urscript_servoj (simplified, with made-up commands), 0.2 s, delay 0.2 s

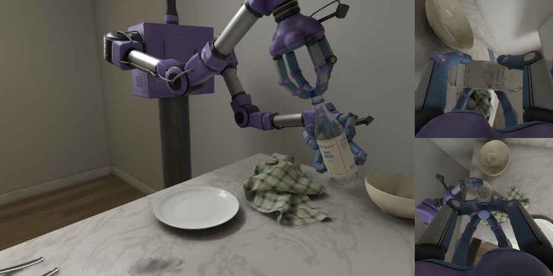R joints 66 -16 63 63 -143 -170, 772 -14 1184, 26 29 -92, -39 -84 -38, 25, tips 0 -22 178, 23 0 177, -1 22 177, -22 0 178. L joints 30 -1 73 85 -65 155, 814 48 1017, 62 -76 -18, 42 13 90, 86, tips 0 54 177, 52 3 178, -3 -52 177, -53 -6 178. Camera 1179 -618 1247, -79 55 -26, 57 82 -2
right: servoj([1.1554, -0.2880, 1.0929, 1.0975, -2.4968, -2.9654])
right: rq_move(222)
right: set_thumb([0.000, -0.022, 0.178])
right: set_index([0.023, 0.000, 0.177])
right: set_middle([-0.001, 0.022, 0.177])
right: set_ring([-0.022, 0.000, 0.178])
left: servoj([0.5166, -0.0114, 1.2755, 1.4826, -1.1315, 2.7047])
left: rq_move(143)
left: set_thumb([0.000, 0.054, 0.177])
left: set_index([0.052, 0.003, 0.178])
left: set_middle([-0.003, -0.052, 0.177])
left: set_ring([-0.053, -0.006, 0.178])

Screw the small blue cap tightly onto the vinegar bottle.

right: servoj([1.1466, -0.2916, 1.0874, 1.0706, -2.4680, -2.9894])
right: rq_move(242)
right: set_thumb([0.000, -0.010, 0.171])
right: set_index([0.004, 0.000, 0.167])
right: set_middle([0.001, 0.004, 0.167])
right: set_ring([-0.003, 0.000, 0.166])
left: servoj([0.5160, -0.0111, 1.2785, 1.4842, -1.1315, 2.7058])
left: rq_move(162)
left: set_thumb([-0.002, 0.034, 0.171])
left: set_index([0.024, -0.018, 0.166])
left: set_middle([0.018, -0.023, 0.165])
left: set_ring([-0.023, 0.018, 0.166])
